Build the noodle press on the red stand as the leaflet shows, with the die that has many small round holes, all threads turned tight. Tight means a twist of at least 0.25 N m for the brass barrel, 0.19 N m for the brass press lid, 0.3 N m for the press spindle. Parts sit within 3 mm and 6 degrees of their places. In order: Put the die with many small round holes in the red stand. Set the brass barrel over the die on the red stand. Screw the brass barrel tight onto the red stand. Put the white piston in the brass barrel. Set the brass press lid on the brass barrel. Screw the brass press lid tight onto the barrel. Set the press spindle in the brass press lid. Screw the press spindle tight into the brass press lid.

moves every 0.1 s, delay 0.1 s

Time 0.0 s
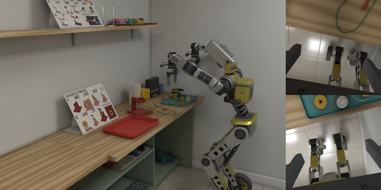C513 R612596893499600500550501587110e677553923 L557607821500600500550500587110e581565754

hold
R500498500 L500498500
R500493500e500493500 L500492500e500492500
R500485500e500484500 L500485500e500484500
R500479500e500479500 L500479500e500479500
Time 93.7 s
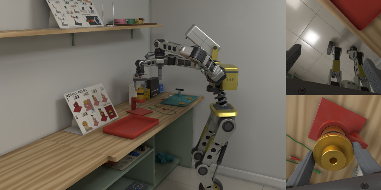C513 R495623839499600500401499512067e559567873 L529577734500600500503500600110e582535686

R500500500500507499500
R500500500500506499500
R500500500500506499500
R500500501500506499500
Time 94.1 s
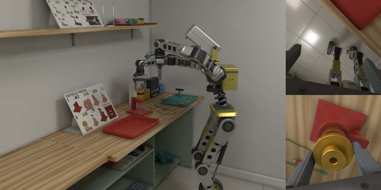C513 R495624839499600500402499522067e559567873 L529577734500600500503500600110e582535686

R500500501500506499500
R500500501500506499500
R500500500500500500500
hold
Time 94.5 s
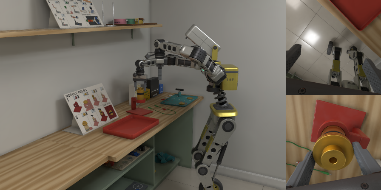C513 R495624839500600500404500528067e559567873 L529577734500600500503500600110e582535686

hold
hold
hold
R500500500500499500518
hold
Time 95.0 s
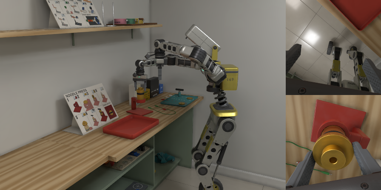C513 R495624839500600500404500528069e559567873 L529577734500600500503500600110e582535686

hold
R500494500
R500484500
R501471501500498500500
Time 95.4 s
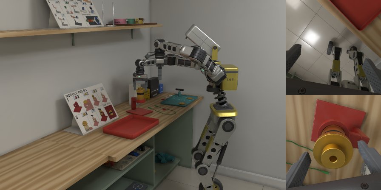C513 R495622839500600500404500527085e559566873 L529577734500600500503500600110e582535686

R504462504500496500500
R514469518500488500500
R527488536500476500504
R536503548499468500500
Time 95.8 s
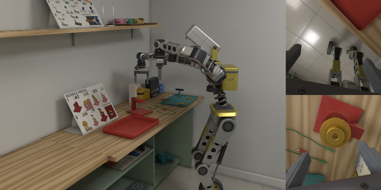C513 R500609845500600501401500514085e562560876 L529577734500600500503500600110e582535686

R539509551499465499504
R540511551500464499500
R540511551500464499500
R539511551500464500500
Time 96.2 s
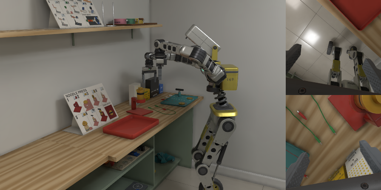C513 R516613867499600500407499462090e577563898 L529577734500600500503500600110e582535686

R539512551500465500504
R539512551500465499500
R539513551500464499500
R539514551500464500500
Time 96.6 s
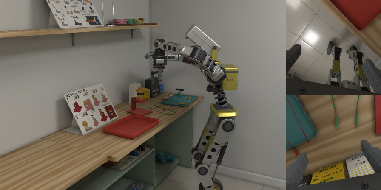C513 R535618892500600500444499417094e603570914 L529577734500600500503500600110e582535686

R539515550500465500504
R539516550501465500500
R539517550501465499500
R538517550500465499500
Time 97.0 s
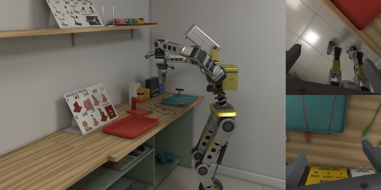C513 R549625911499600500486500401098e619573918 L529577734500600500503500600110e582535686

R538518550500465500504
R538519549500465500500e533506497
R538520549500465500500e527506496
R538520549500465500500e521506496
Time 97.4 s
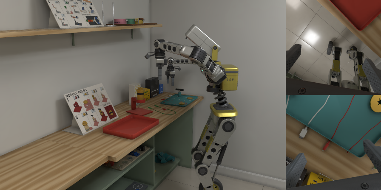C513 R565633933500600500537500407102e634575919 L529577734500600500503500600110e582535686

R538520549500465500503
R536519546500467500500
R533517541501470500500
R525513532501476500500
